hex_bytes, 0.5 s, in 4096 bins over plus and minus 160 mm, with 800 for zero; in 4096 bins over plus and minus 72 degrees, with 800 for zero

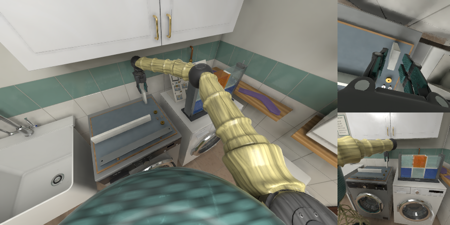R -222 585 784, 0 100 0, 87 0 50, 40. Base. Head -8 48. Camera 1589, 0 75 67, 100 0 0

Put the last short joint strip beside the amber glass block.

80180186E8007FF807A4F800800800800800
